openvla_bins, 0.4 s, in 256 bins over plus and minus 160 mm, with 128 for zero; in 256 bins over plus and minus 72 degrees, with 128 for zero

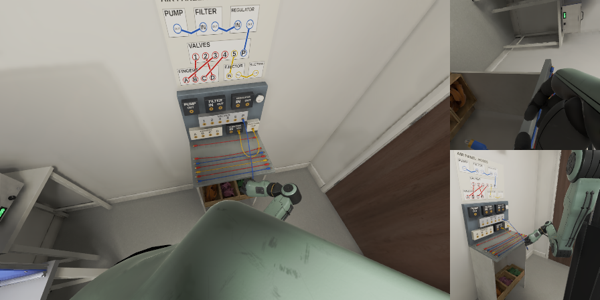R 143 195 881, -7 -11 99, -99 13 -6, 10, tips 22 36 128, 24 77 131, 8 53 89, -13 48 80. Base. Head -65 52. Camera 1625, 0 -62 -79

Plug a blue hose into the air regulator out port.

136 129 141 125 124 124 23 128 128 128 128 128 128 128 128 128 128 128 128 128 128 128 128 128
